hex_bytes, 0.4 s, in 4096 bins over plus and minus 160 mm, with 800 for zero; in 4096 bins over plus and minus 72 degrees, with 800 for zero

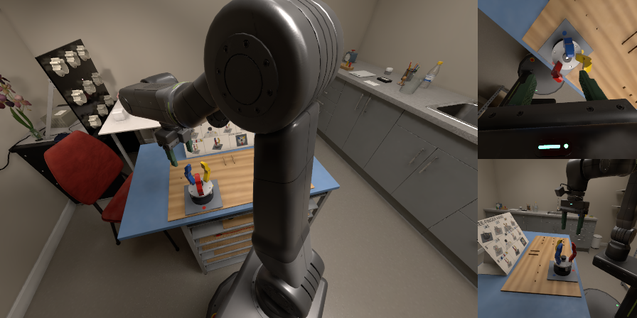R -194 398 445, 0 100 0, 45 0 89, 70. Base. Head 31 43. Camera 675, 0 68 73, 100 0 0

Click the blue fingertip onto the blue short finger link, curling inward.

7E07D97ED8008008005C2800800800800800
